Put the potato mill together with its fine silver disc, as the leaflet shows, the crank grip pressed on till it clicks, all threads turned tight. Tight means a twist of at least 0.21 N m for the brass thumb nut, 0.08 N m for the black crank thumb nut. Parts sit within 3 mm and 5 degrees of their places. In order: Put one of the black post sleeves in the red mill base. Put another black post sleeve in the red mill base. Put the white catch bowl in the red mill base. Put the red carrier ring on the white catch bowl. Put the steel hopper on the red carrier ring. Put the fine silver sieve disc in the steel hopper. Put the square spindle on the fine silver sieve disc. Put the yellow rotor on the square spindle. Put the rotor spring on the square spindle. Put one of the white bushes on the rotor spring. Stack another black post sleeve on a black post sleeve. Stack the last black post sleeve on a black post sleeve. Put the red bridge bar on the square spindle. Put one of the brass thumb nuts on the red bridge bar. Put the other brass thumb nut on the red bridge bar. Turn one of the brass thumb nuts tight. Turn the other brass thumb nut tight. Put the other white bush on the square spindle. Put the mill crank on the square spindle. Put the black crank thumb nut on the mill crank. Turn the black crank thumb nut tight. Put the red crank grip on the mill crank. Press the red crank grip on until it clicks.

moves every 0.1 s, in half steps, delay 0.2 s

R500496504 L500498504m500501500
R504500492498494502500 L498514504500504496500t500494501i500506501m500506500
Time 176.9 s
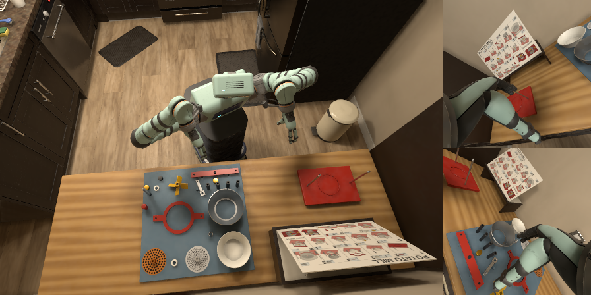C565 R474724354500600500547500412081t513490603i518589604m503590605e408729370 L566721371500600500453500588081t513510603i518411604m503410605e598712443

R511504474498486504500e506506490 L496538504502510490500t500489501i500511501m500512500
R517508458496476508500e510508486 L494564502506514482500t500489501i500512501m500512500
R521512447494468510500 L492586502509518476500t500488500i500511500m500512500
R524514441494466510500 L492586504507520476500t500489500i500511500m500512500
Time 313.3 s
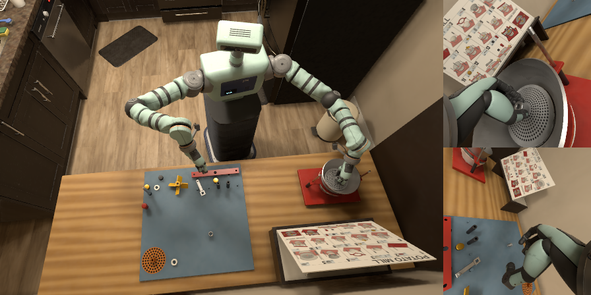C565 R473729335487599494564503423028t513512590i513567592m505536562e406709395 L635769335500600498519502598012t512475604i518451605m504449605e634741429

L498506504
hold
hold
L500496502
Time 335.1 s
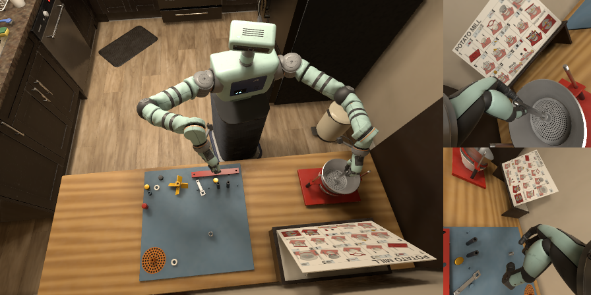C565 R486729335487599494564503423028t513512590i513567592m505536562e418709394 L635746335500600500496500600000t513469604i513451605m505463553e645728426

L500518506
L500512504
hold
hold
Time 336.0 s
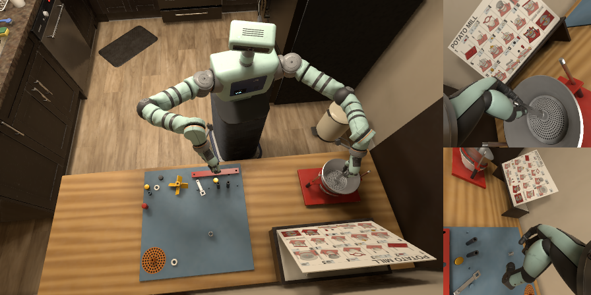C565 R486729335487599494564503423028t513512590i513567592m505536562e418709394 L636750336500600500496500600001t513470605i513450606m505463553e646731428

Lt500502500i500498500
Lt500503500i499497500
Lt500507500i499494500m500500503
hold
Lt500505500i500496500m500502504
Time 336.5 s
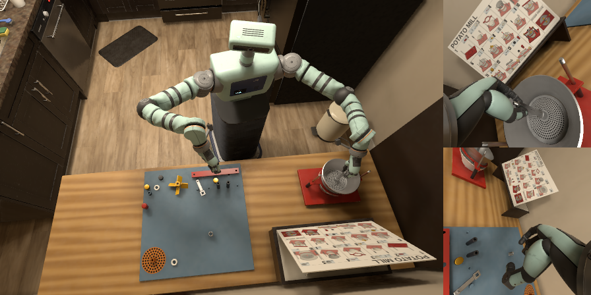C565 R486729335487599494564503423028t513512590i513567592m505536562e418709394 L636750335500600500496500600005t513473605i513448605m505463553e646731428

Lm500500505
hold
Lm500499503
L498490502m500500502
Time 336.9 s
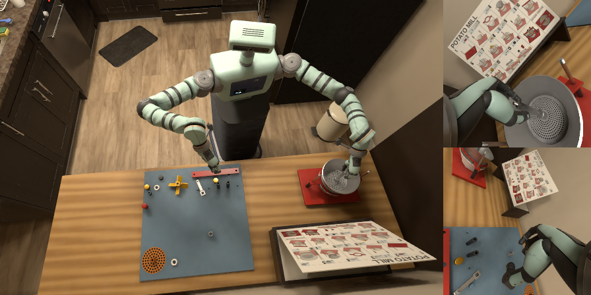C565 R486729335487599494564503423028t513512590i513567592m505536562e418709394 L636750336500600500496500600012t513478605i513443606m505464559e646731428

L498480502m500500502
L500466502
L500452504
L500448504
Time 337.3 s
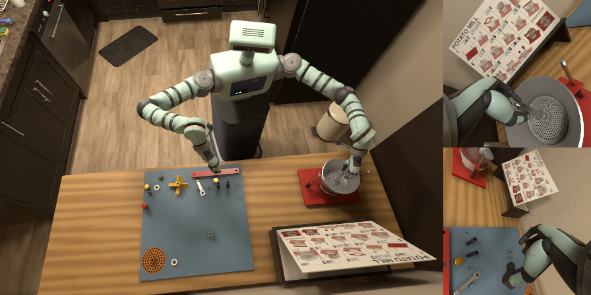C565 R486729335487599494564503423028t513512590i513567592m505536562e418709394 L635747335500600500496500600013t513479605i513442606m505464562e645729427

L500454502
L500468502
L500484502
hold
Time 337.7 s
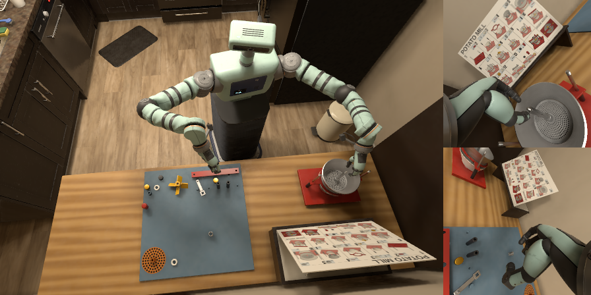C565 R486729335487599494564503423028t513512590i513567592m505536562e418709394 L635738335500600500496500600013t513479605i513442606m505464562e644724425

hold
hold
Lt500504501i500495501m500500504
Lt500513502i500485502m499496519
Lt500524500i503476500m498478536
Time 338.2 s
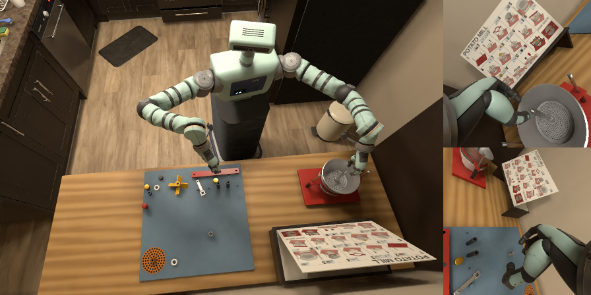C565 R486729335487599494564503423028t513512590i513567592m505536562e418709394 L635737335500600500496500600014t513479605i513441606m505464563e644724425

Lt500527498i503475497m498459537
Lt500521497i503483497m499451524
Li503491498m500468508
Lm500482501
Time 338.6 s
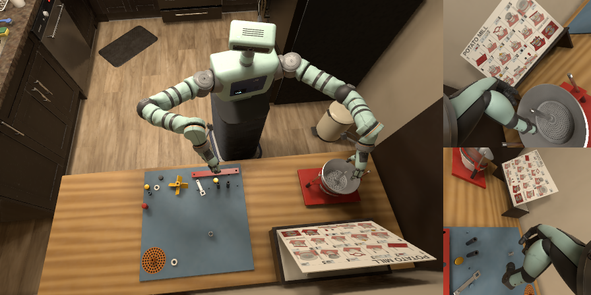C565 R486729335487599494564503423028t513512590i513567592m505536562e418709394 L636737335500600500496500600072t512506604i515414605m503428605e644724425

hold
hold
B500500495
B500500487
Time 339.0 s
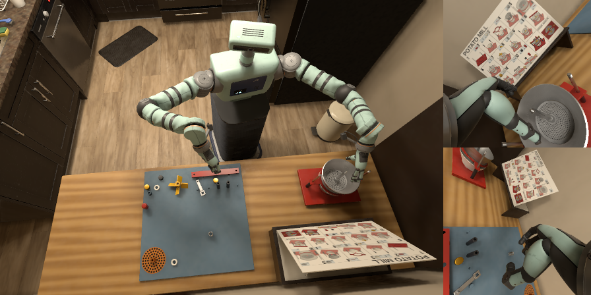C565 R486729335487599494564503423028t513512590i513567592m505536562e418709394 L635737335500600500496500600081t512511603i518411604m503411606e644724425

L498496504 B500500478
B500500470
B500500461
B500500453
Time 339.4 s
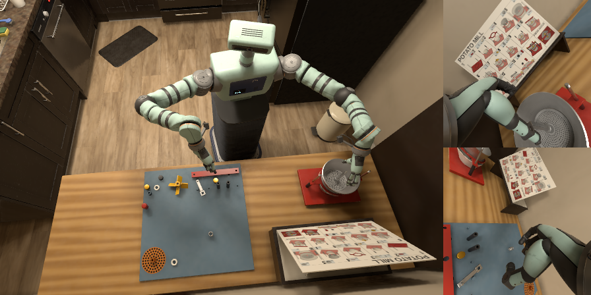C565 R476729339487599495558503419028t513512590i513567592m505536562e413709401 L624737327500600500504500600081t512511603i518411604m503411606e640724418

B500500446
B500501439
B500501433
B500500429
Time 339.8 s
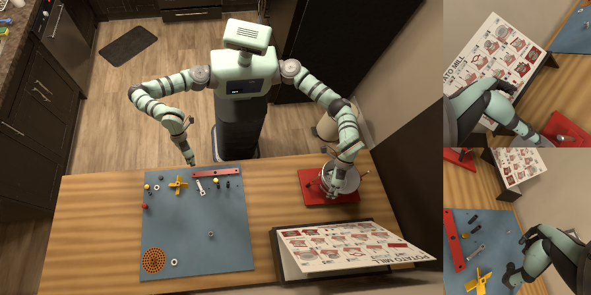C565 R455729347486599497545503411028t513512590i513567592m505536562e403709420 L601737314500600500519500598081t512511603i518411604m503411606e629724400

B500500426
B500500423
B500500421
B500500420
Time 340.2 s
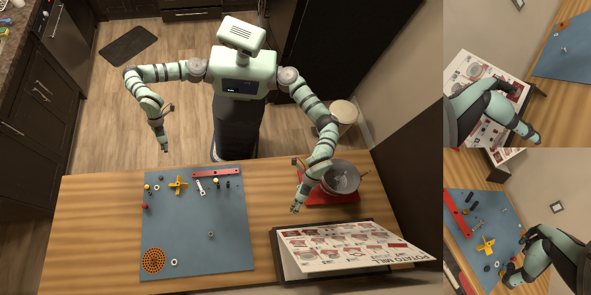C565 R428729366486599500524503403028t513512590i513567592m505536562e393709449 L562737301500600500541500591081t512511603i518411604m503411606e609724378

B500501420
B500501422
B500500425
B500500428
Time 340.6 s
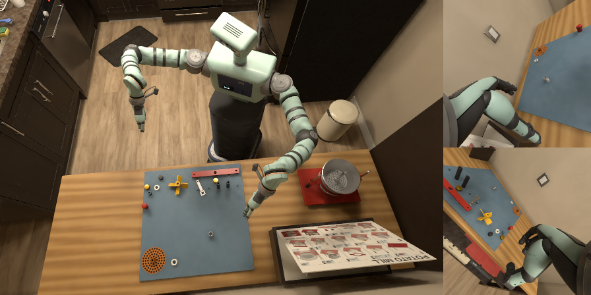C565 R402729397486599504496503400028t513512590i513567592m505536562e391709482 L513737297500600500564500577081t512511603i518411604m503411606e583724360

B500500432
B500500438
B500500444
B500500451
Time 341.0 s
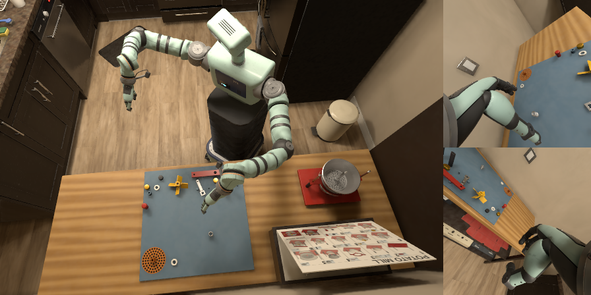C565 R389730420487599506478503402028t513512590i513567592m505536562e395709510 L480737303500600500577500564081t512511603i518411604m503411606e557724351

B500500459
B500501467
B500501476
B500500485
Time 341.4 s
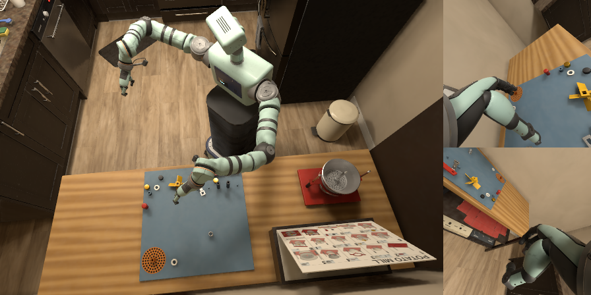C565 R383730439488599508466503406028t513512590i513567592m505536562e400709527 L458737310500600500585500553081t512511603i518411604m503411606e540724348

B500500493
hold
hold
hold
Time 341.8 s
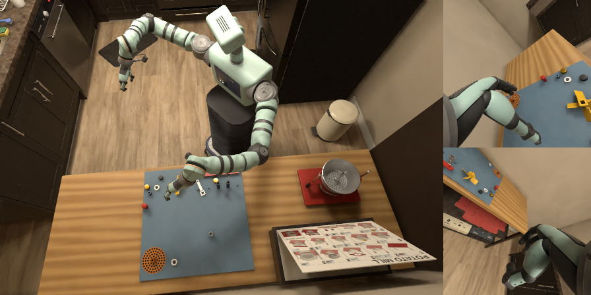C565 R382729443488599508463503407028t513512590i513567592m505536562e402709531 L453737312500600500586500551081t512511603i518411604m503411606e536724347

hold
hold
L496516512500508500500t500495501i500505501m500505499
L489538524500516500500t500489501i500510501m500510499
L485558534500524500500t500486501i500512501m500511500
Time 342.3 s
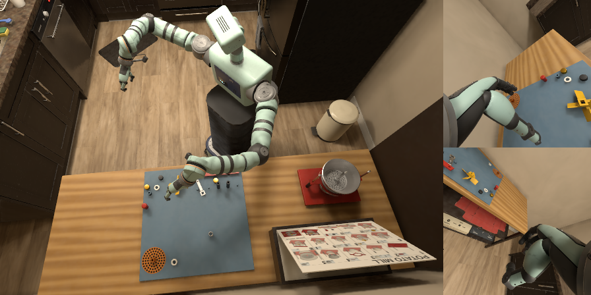C565 R382729443488599508463503407028t513512590i513567592m505536562e402709530 L453739313500600500587500549081t512510603i518412605m503412605e537725347

L481570542500530500500t500487500i500512500m500513500
L479578545500532500500t500488500i500511500m500513500
L479580545502532500500t500487500i500511500m500512500
L479580545502534500500t500494500i500509500m500507500
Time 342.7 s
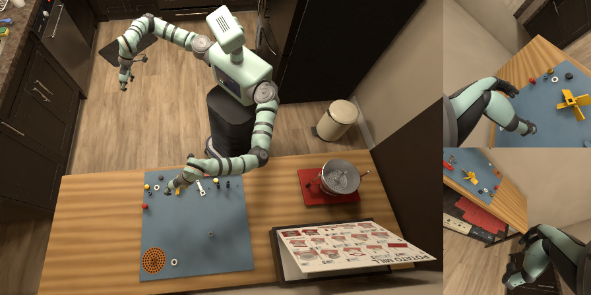C565 R382729442488599508463503407028t513512590i513567592m505536562e402709530 L449754321500600499596500530054t512494604i518428606m503427605e537735347

L479578545500534500500t500495500i500505500m500505500
L479576545500532502500t500499500i500501500m500501500
L479572541500530502500t500495500i500503500m500502500
L487558530500520500500t500501500i500501500m501500500
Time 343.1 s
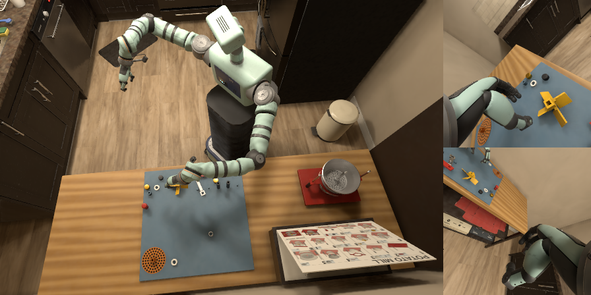C565 R382729443488599508463503407028t513512590i513567592m505536562e402709530 L444770329500600500600500507039t512487604i518436606m503435605e535746350

L496540516500510500500t500496500i500504500m500502500
L500518506500504500500t500499500i500500499
Lt500499500
L502498502i500498500
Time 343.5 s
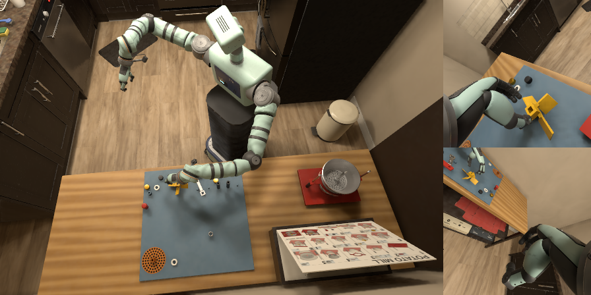C565 R382729443488599508463503407028t513512590i513567592m505536562e402709530 L441782335500600500600500494035t512484605i517438606m504436605e533751352

hold
L502498502
L504512502502502500500
L504526502
L502528500
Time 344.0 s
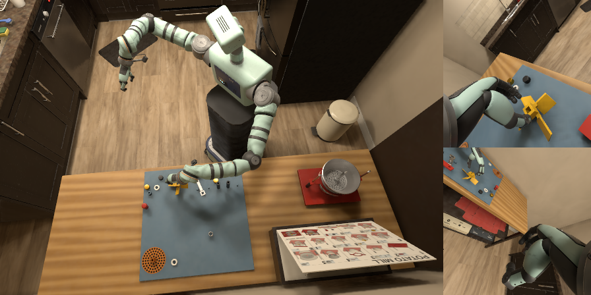C565 R382729443488599508463503407028t513512590i513567592m505536562e402709530 L441784335500600500600500493035t512484605i518436605m503437605e533752352

L502524500
L504514502
hold
hold
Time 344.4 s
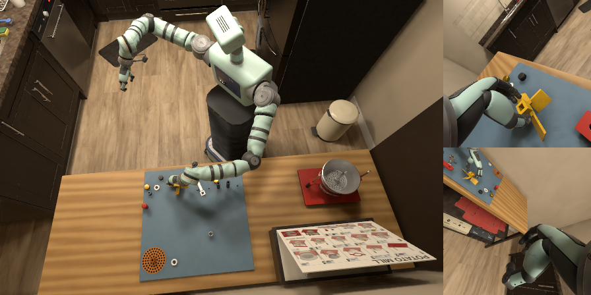C565 R382729443488599508463503407028t513512590i513567592m505536562e402709530 L441790335500600501600500493035t512484605i518436605m503437605e533755353

hold
hold
L500496500
hold
hold
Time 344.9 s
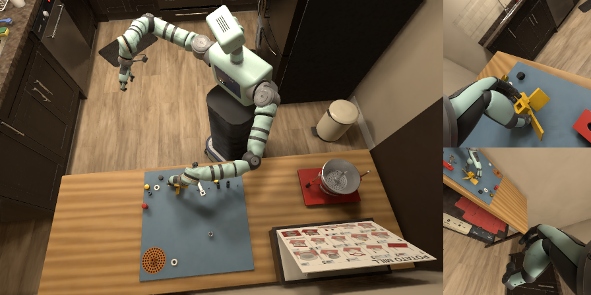C565 R382729443488599508463503407028t513512590i513567592m505536562e402709530 L441790335500600501600500493035t512484605i518436605m503437605e533755353

hold
Lt500495500i500505500m500505500
hold
Lt500495500i500505500m500505500
Lt500496500i500505500m500505500
Lt500496500i500505500m500505500
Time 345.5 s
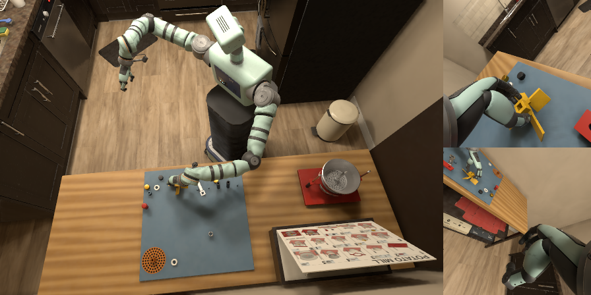C565 R382729443488599508463503407028t513512590i513567592m505536562e402709530 L441789335500600501600500493027t513480605i518440605m503441605e533755353

Lt500496500i500505500m500505500
Lt500496500i500505500m500505500
Lt500498500i500501500m500501500
Lt500494498i500503499m500501499
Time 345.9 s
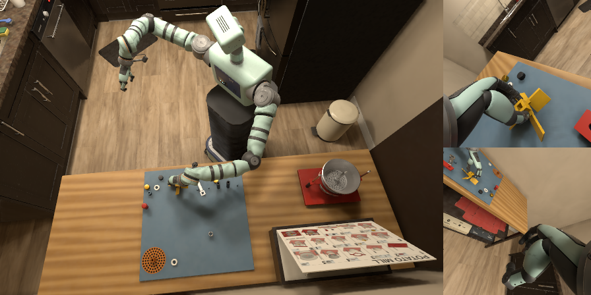C565 R382729443488599508463503407028t513512590i513567592m505536562e402709530 L441789335500600501600500493019t513478605i518445606m503446605e533755353

Lt501489497i500505498m500502499
L502486500t501488496i500507497m500503498
L502468502i500508498m500505499
L498444500500496500500t501489497m500505498
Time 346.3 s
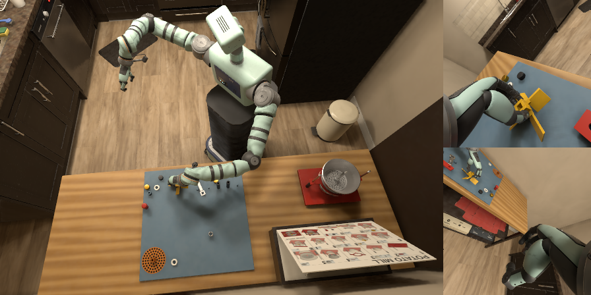C565 R382730443488599508463503407028t513512590i513567592m505536562e402709530 L441789335500600501600500493018t513476604i518446605m503446605e533755353

L488420494500488500500
L480406491500482500500
L476402491500478500500
L474400489498478500500
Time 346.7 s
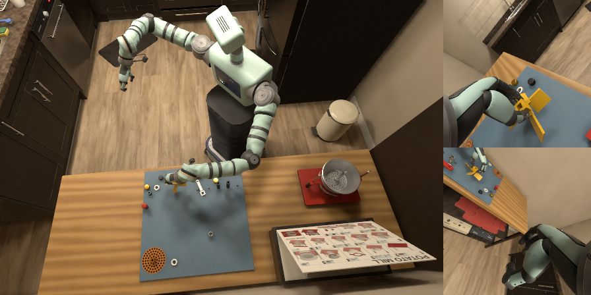C565 R382729443488599508463503407028t513512590i513567592m505536562e402709530 L437770333500600501600500503017t513476604i518446606m503446605e530746351

L476400489498478500500
L476400489500476502500
L476400489500476502500
L476402489498478500500
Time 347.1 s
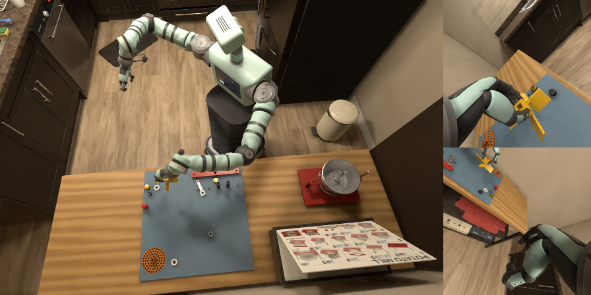C565 R382730443488599508463503407028t513512590i513567592m505536562e402709530 L432752331500600501598500519017t513476604i518447606m503446605e522732352

L476402491498478500500
L480412491500480500500
L484430494498484500500
L490454496498490500500
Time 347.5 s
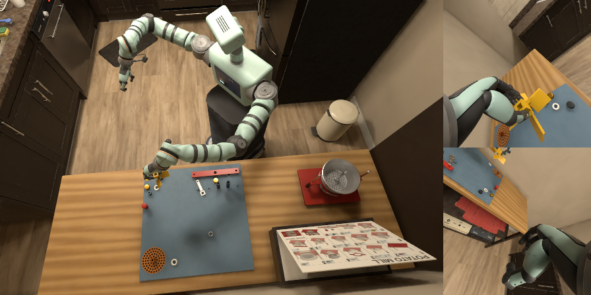C565 R382729443488599508463503407028t513512590i513567592m505536562e402709530 L426731328500600501594499534017t513476604i518447606m503446605e512717358

L498478498
hold
hold
hold
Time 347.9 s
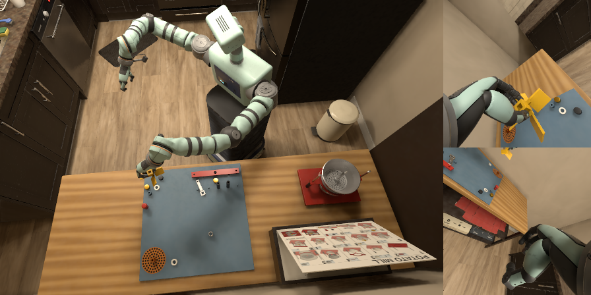C565 R382730443488599508463503407028t513512590i513567592m505536562e402709530 L425725328501600500592499539017t513476604i518447606m503446605e508712361

hold
L506498504
hold
L506498502
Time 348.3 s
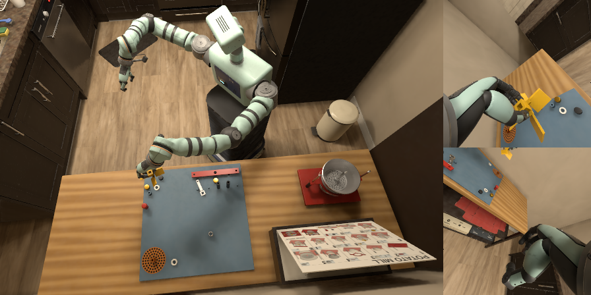C565 R382729443488599508463503407028t513512590i513567592m505536562e402709530 L425726328501600500592499539017t513476604i518447606m503446605e508712361

hold
hold
hold
B500500504
B500500511
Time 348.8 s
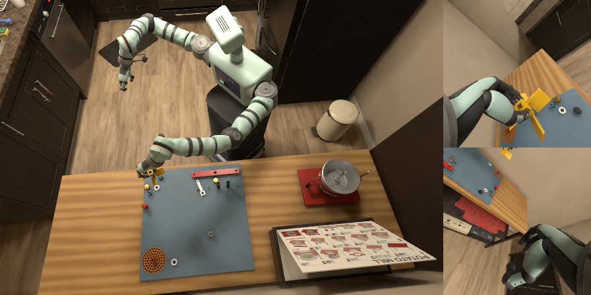C565 R382729443488599508463503407028t513512590i513567592m505536562e402709530 L425726328501600500592499539017t513476604i518447606m503446605e509712361

B500500519
B500500527
B500500535
B500500543
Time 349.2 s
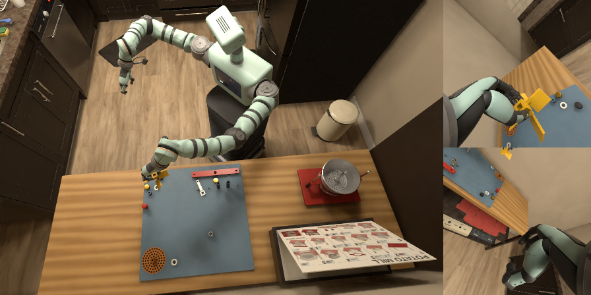C565 R385730433488599507470503405028t513512590i513567592m505536562e399709524 L435726322501600500589499545017t513476604i518447606m503446605e515712360

B500500549
B500499555
B500499561
B500500567
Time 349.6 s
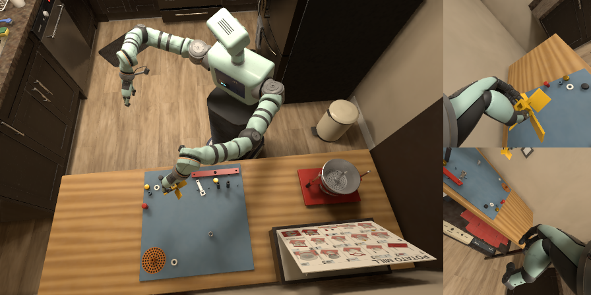C565 R392729415487599506483503402028t513512590i513567592m505536562e393709505 L457726311501600500583499556017t513476604i518447606m503446605e532712360

B500500571
B500500574
B500500577
B500499579
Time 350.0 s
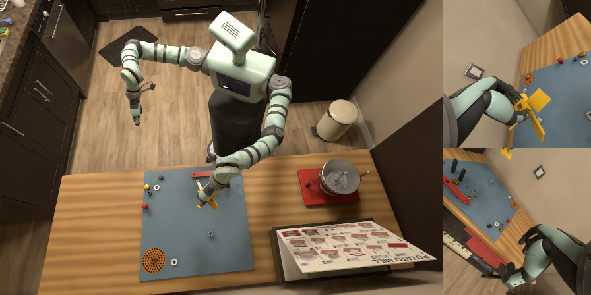C565 R411730384486599502507503400028t513512590i513567592m505536562e390709475 L500726299500600500566499575017t513476604i518447606m503446605e557712364

B500499581
B500500582
B500500581
B500500580
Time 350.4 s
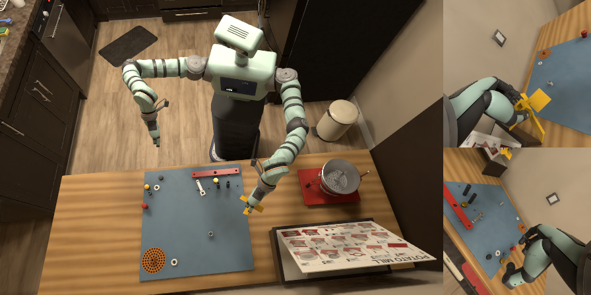C565 R437730359486599499532503405028t513512590i513567592m505536562e395709442 L544726299500600500546499589017t513476604i518447606m503446605e584712376

B500500578
B500499575
B500499572
B500500567
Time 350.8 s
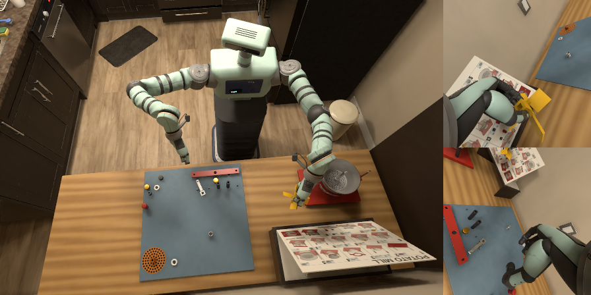C565 R468729341486599495553503415028t513512590i513567592m505536562e407709412 L586726308500600501523499597017t513476604i518447606m503446605e606712393

B500500562
B500500557
B500500551
B500500544
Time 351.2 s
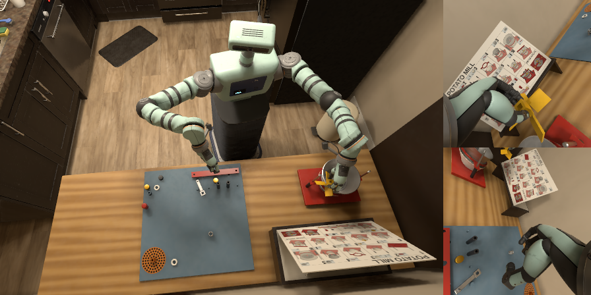C565 R494729333488599493568503427028t513512590i513567592m505536562e421709391 L616726323500600501505499600017t513476604i518447606m503446605e621712410

B500500537
B500500530
B500499522
B500499513
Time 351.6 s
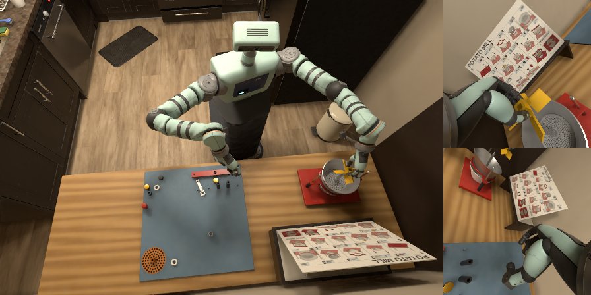C565 R509729331488599492575503434028t513512590i513567592m505536562e432709379 L631726333500600500495500600017t513476604i518447606m503446605e628712422

B500500506
hold
hold
L502510504
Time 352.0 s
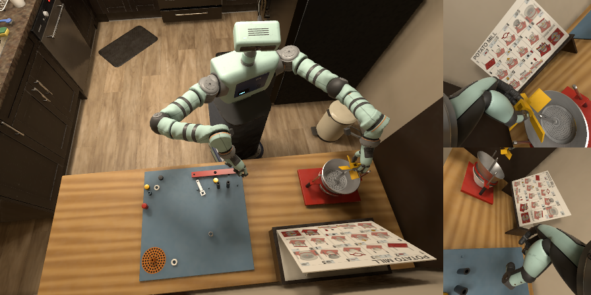C565 R512730330489599491577503436028t513512590i513567592m505536562e435709377 L634726335500600501492499600017t513476604i518447606m503446605e629712425

L502524502
L502538500498502500500
L502550502
L502544504t500489497i499508497
